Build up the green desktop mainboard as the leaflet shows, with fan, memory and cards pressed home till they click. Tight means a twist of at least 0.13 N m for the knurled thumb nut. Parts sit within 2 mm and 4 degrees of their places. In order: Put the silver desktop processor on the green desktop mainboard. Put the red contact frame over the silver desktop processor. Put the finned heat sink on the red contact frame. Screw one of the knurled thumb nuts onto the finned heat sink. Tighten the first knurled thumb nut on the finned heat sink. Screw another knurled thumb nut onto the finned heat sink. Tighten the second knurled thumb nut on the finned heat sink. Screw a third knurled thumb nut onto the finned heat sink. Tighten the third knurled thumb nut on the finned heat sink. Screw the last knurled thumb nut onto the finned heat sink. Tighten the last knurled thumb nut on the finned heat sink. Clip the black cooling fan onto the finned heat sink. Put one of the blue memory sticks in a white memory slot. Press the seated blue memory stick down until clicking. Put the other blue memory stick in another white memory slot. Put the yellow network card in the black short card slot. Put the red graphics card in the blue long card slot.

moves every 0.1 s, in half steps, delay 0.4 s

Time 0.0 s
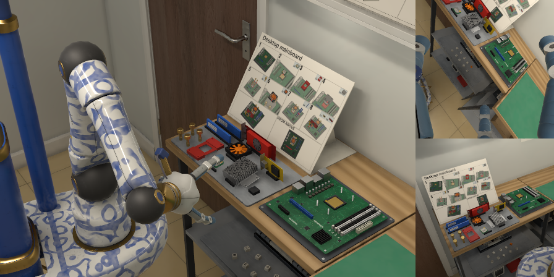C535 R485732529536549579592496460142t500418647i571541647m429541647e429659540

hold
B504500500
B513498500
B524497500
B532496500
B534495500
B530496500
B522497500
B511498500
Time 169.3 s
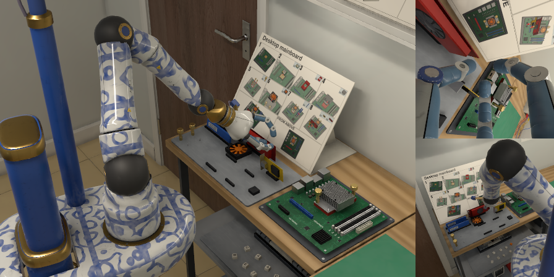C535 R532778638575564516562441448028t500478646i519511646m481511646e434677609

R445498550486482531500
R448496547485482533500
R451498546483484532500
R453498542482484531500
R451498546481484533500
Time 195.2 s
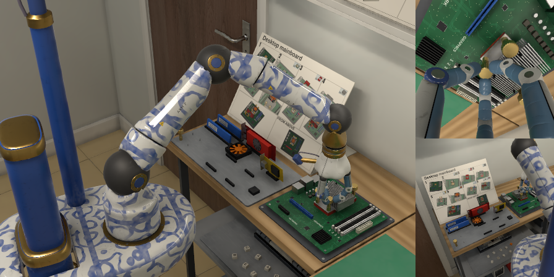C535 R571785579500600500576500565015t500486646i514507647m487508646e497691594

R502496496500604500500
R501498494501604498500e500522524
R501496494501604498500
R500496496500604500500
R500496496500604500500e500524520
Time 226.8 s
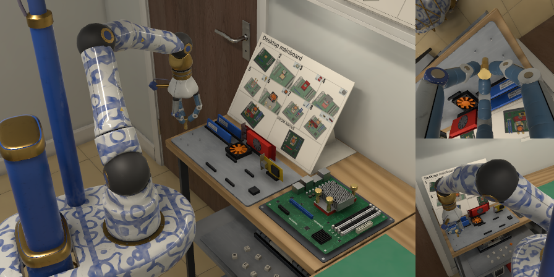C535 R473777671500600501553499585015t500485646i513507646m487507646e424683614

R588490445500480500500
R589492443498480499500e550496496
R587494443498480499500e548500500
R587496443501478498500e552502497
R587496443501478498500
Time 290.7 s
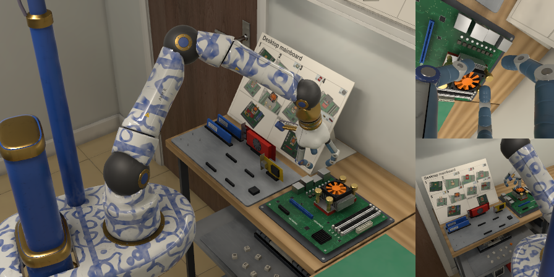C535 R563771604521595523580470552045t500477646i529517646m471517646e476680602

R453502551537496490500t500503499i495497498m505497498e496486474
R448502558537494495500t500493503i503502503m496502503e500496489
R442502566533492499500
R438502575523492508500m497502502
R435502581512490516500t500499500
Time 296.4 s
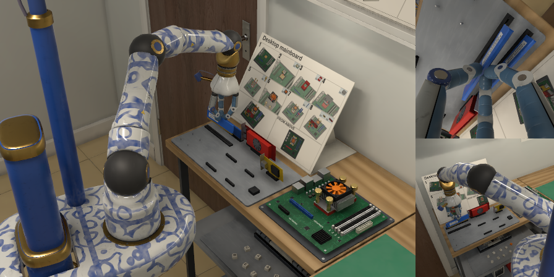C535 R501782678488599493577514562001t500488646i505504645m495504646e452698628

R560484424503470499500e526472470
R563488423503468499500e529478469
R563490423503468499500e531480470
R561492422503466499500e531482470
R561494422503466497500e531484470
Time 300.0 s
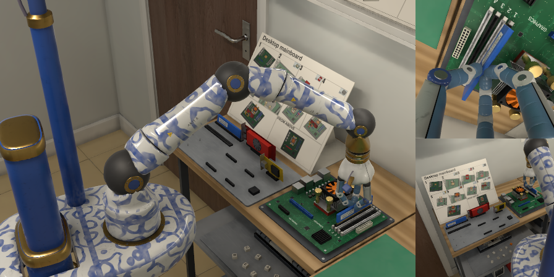C535 R586786573503600498444503583001t500488646i505504645m495504646e508696581

R500504500
R500506500
R500506500
R500506500
R500508500
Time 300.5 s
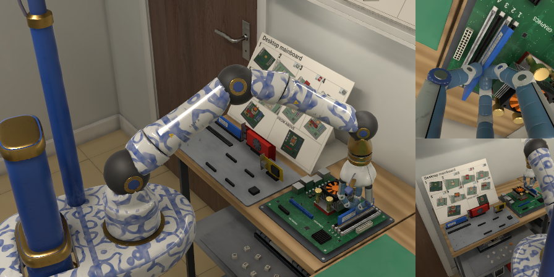C535 R587788573502600498444503583001t500488646i505504645m495504646e509698581

R500508500
R500510500i468480469
R501512498
R501514498
R500514500
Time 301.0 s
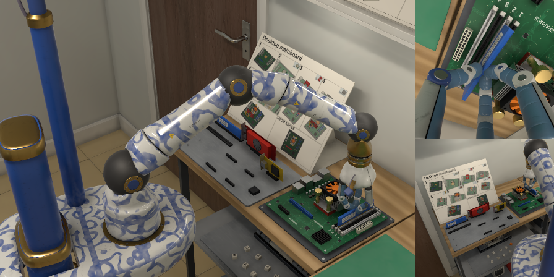C535 R587790573502600498444503583000t500488645i505504645m495504646e510699581

R500516500
R500518500
R500520500
R502520501
R502522501t500528481
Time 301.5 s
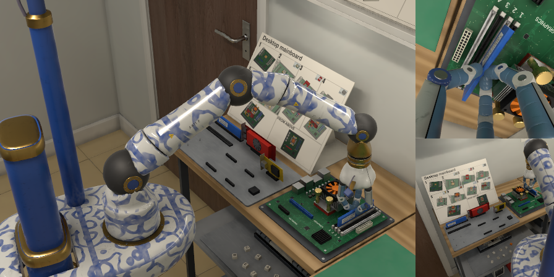C535 R587790573503600498444503583000t500488645i505505645m495504646e510699581

R502526501
R502528501
R502528501
R504502500500500500500
R502502501499500502500
hold
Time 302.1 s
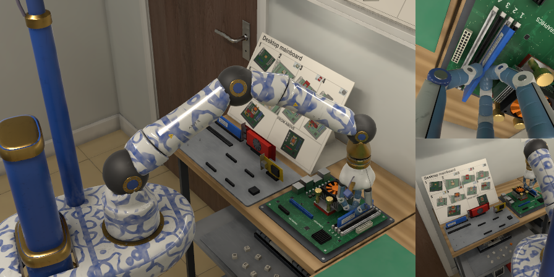C535 R587791573503600498444504583000t500489645i505505645m496505645e510699581

hold
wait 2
R502502501
R502498501
R502496501500498500500
R502494501
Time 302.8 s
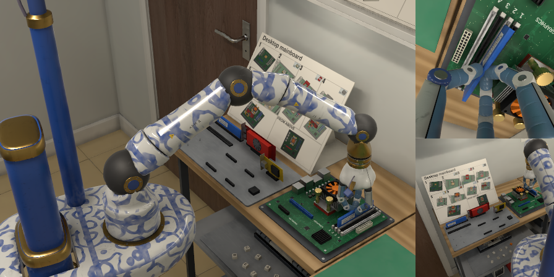C535 R587790573503600497444504583001t500489645i505505645m495505645e510699581

hold
hold
R500500500
hold
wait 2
Rt500518490i479486484m521486483
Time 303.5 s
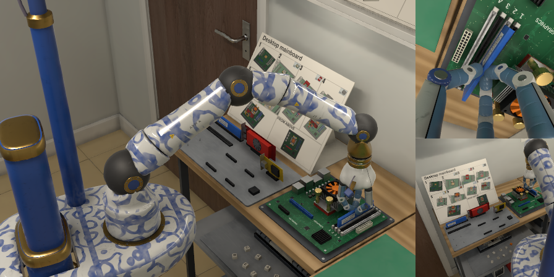C535 R587790573502600497443503582001t500489645i505505645m495505645e510699581

Rt500503499i496497498m504497498
Rt500499500i501500500m499500500
R500500500t500499500i502501500m498500500
Rt500499499i502501499m498501499
Rt500499499i503501499m498501499
Rt500493499i508503500m491504499
Rt500492500i510504501m488505500
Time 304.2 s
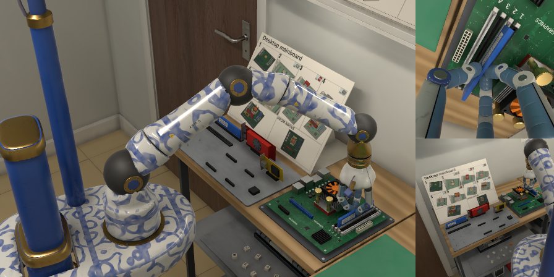C535 R587790573503600497443504582004t500486646i506506646m494505646e510699581

Rt500494501i508503502m492503501
Rt500500501i504501501
Rt500502501i501500501m500500501
hold
hold
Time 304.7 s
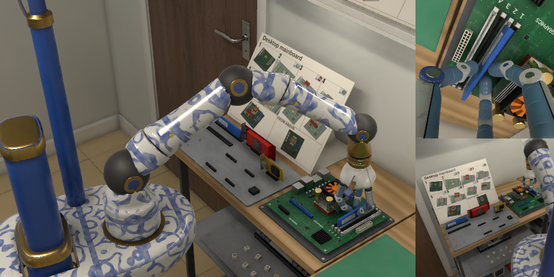C535 R587790573503600497443504582019t500480645i513509645m486509645e510699581

hold
R510498507t500502500i499499500m501499500
R518496513t500505500i496498500m504497500
R515496511t500505500m504497500
Rt500505500i496498500m505497500
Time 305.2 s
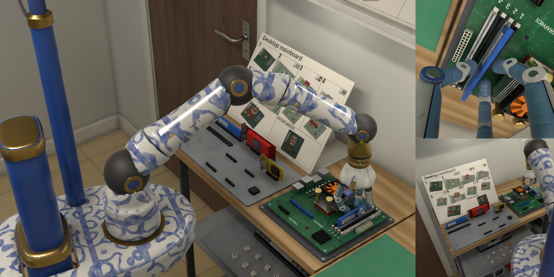C535 R587790573503600497443504582024t500480647i517510647m483510647e510699581

Rt500505500i496497500m505497500
Rt500505500i496497500m505497500
Rt500500499i495497500m503499500
Ri495497499m500500499
Rt500500499i494496499
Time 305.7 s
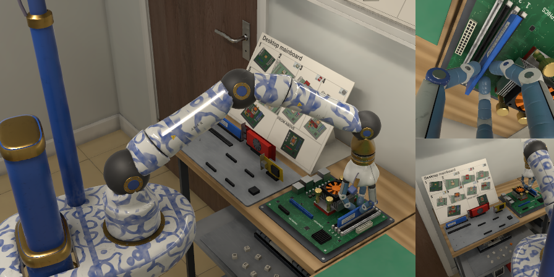C535 R590790575502600497443504582014t500486647i513508647m487507647e511701581

Ri494496499
Ri498498498m501499499
Rt500513494i485491489m516491491
Rt500524486i473484476m528484479
Rt500530479i467480467m532481470
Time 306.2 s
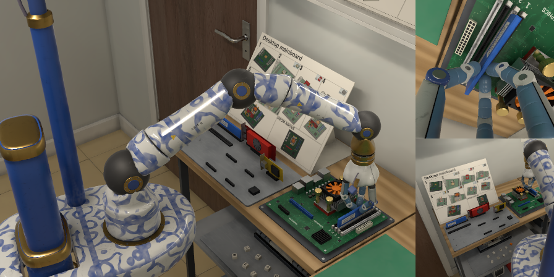C535 R590790575502600497443504582009t500485647i508505648m489507646e511701581

Ri468480468
Rm531481470
Rt500528481i468480468
hold
hold
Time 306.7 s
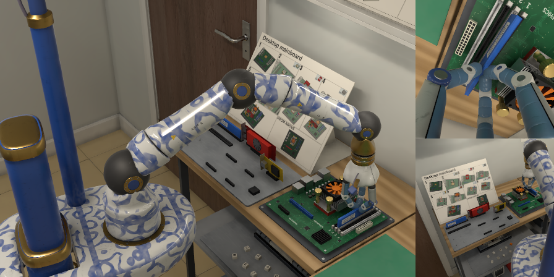C535 R590790575502600497443504582001t500488646i504504645m494504644e511701581

hold
R500496500
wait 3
R500500500
R500502500
R500506500
R500508500m530481471
R500510500
R500512500
R500514500
R501516498
R501518498
R500520500
R500522500
R498520499
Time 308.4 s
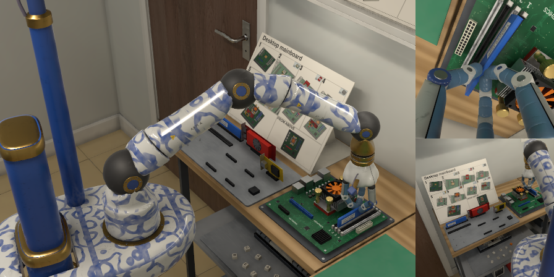C535 R590790575503600497443504582001t500488645i504504645m495505644e511701581

R499524497
R499526497
R498528499
R498526499
R499524497
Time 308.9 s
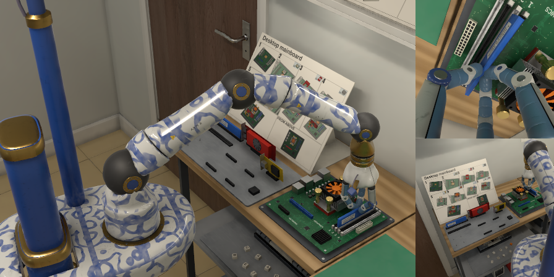C535 R590791575504600497443504582001t500489645i504505645m495505644e511701581

R499520497
R498516499
R498514499
hold
hold
R499512497
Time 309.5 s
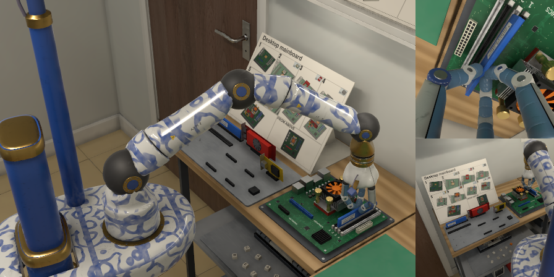C535 R590791575504600497443504582001t500489645i504505645m495505644e511701581

R499508497
R499506497
R499504497
hold
R499504497
hold
hold
R500500500
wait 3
Rt500517490i479486483m520487484
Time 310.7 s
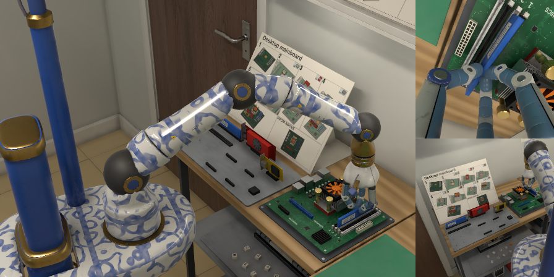C535 R590791575503600497443504582001t500489645i504505645m495505644e511701581

Rt500503499i496497498m504498498
Rt500499500i501500500m499500500
Rt500499500i502501500m498501500
Rt500499499i502501499m498501499
Rt500499499i503501499m498501499
Rt500494500i509504500m493503501
Rt500492501i512504501m491503502
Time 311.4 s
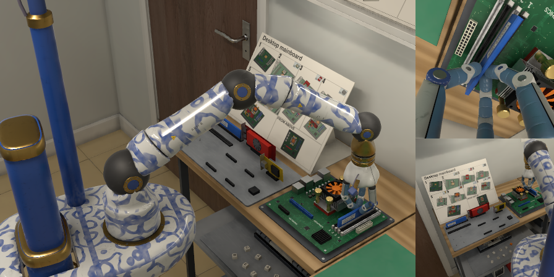C535 R590791575503600497443504582005t500486646i506506646m493506645e511701581

Rt500494501i509503501
Rt500499500i504501501
Rt500502500m499501501
hold
hold
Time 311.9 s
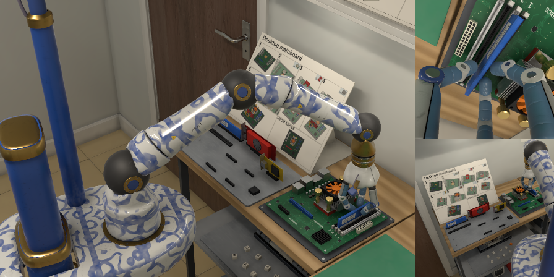C535 R590791575503600497443504582022t500479646i515510646m485509645e511701581

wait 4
R500502500
hold
hold
hold
R498474499499504497500t500499500i501500500m499500500
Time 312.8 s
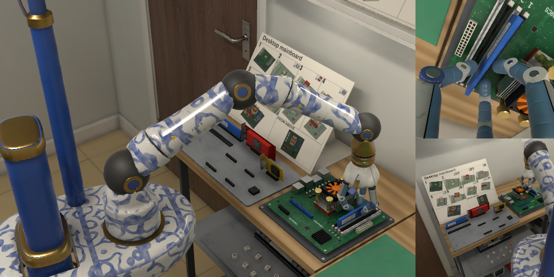C535 R590791575503600497443504582024t500480646i518510646m483510647e511701581

R496450505499506493500
R481444522496512485500
R466450542494518475500
R457462553494518469500
R455476552497518468500
R457486551499518469500
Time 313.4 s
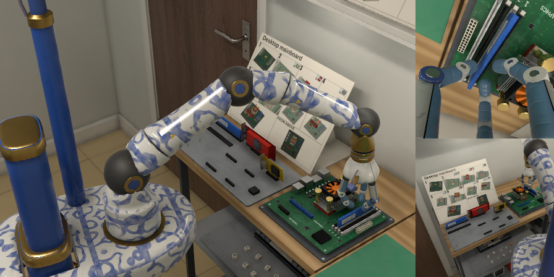C535 R590786575505600497445506583025t500480646i518510646m483510647e509698581

R459490552499518467500e419470549
R460492550502516466500e421480550
R461494548504516467500
R461496548508516468500
R461498548510516467500
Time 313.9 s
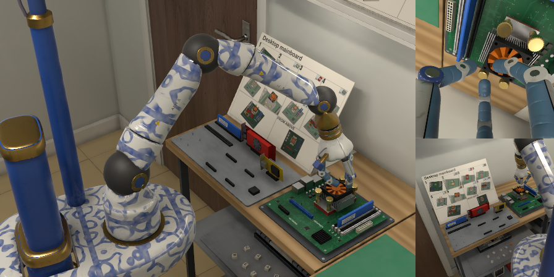C535 R580777588531595491464521591026t500479646i518510646m482510647e487681592

R461498548513514466500
R460498550516514470500
R460498550519514471500
R459498552521512472500
R458498554526512477500
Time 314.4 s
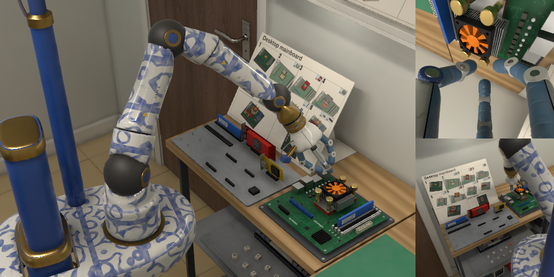C535 R570775601558581490485523596026t500479646i518510646m482510647e467678605

R458498556530512483500
R457498557533512491500
R453498560534510498500
R452498562536510503500
R452498562535512505500
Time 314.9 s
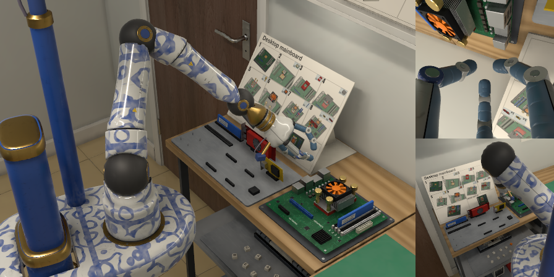C535 R559774616576565496501504600026t500479646i518510646m482510647e448682616

R455498561533512508500
R456498559534510513500
R459498556530510520500
R463498553526510525500
R463498553520512529500e474514510
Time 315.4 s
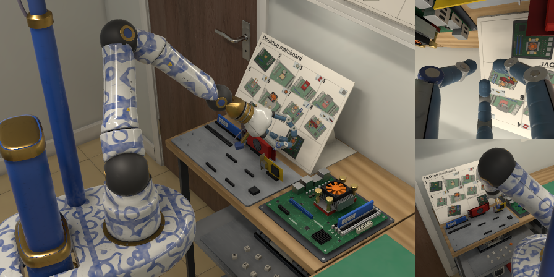C535 R546773633578562508513472595026t500479646i518510646m482510647e436682616

R466496552517512532500e472524518
R465496554516512533500e483522519
R466498551513514534500
R466500551509514535500
R466500552507514534500
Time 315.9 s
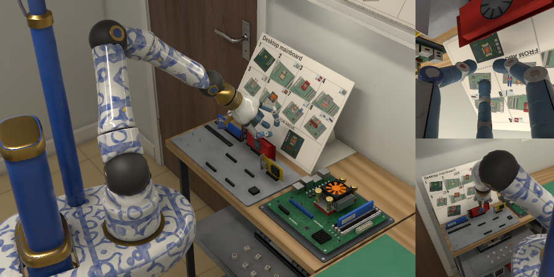C535 R535773648566573517531453583026t500479646i518510646m482510647e430682615

R465498554504516535500
R464498556500516535500
R462500560498518534500
R461502562497518531500e533534530
R458504564496520529500e533540530
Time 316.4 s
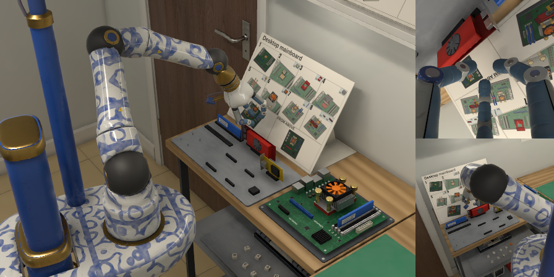C535 R524773663543588518555458572026t500479646i518510646m482510647e428689620

R456508564495520526500e533540528
R469524545496512518500e525536522
R486540522498506510500
R497540507
R499532502
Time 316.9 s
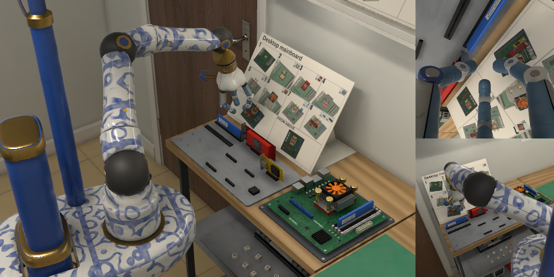C535 R512774679518598510577479561026t500479646i519510646m482510647e435697628

R501518498
hold
hold
hold
R503514503493500510500
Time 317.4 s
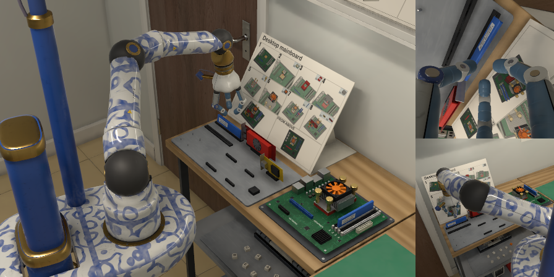C535 R507782686510599507582488556026t500479646i518510646m482510647e438704632

R504528506487500520500
R505536504488500517500
R500536500494500508500
R498528499
R500520500
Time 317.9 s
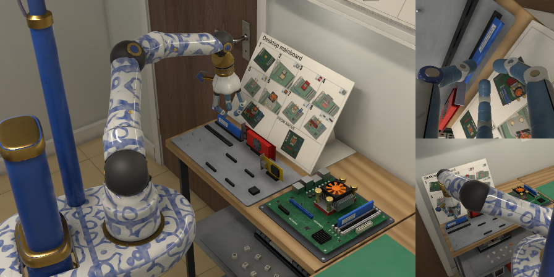C535 R507784686507600505582491556026t500479646i519510646m482510647e441706633

R501510498
hold
R500500500
hold
Rt500502500i498499500m503499500
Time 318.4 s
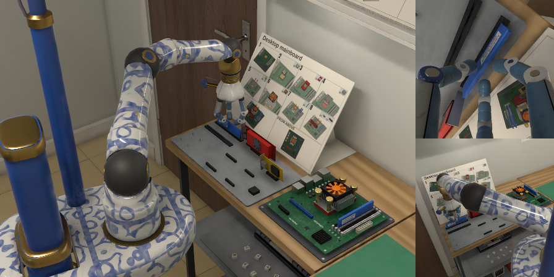C535 R507792686499600499582502557026t500479646i519510646m482510647e447712635

R503500499499500502500t500504500i496498500m504498500
R503502499m504497500
Rt500504500i496498500m504497500
Rt500504500i496498500m505497500
Rt500504500i496498500m505498500
Rt500504500i496498500m505497500
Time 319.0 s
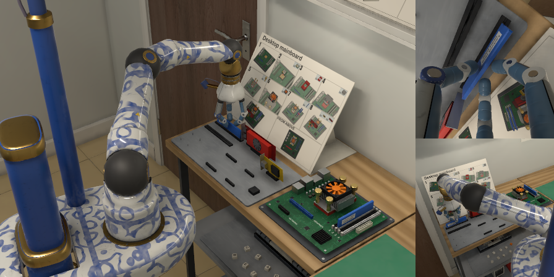C535 R508793686498600499582502557020t500482646i516509646m485509647e448712635

Rt500499500i496498500m505497499
Ri495497500m506496499
Ri495497500m506496499
Ri495497500
Rt500506498i493496496m507495496
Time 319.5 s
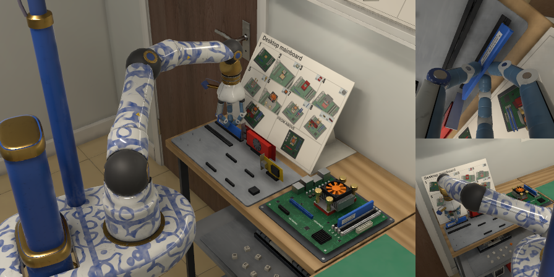C535 R508793686498600499582502557010t500486647i511507647m490506648e448713635

Rt500518491i479488484m521488483
Rt500528483i469482470m532481469
Rt500530480i466481466m535480464
hold
R502498501
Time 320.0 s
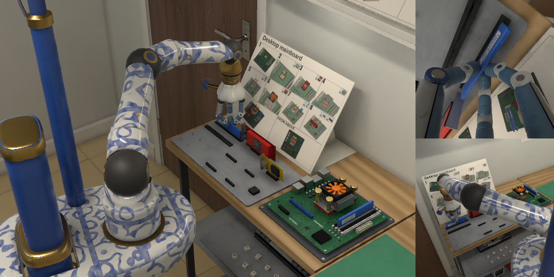C535 R508793686498600499582502557004t500485647i507504647m494503647e448713635

hold
R502496501
R500484500
R500470500
R500458500e497488497
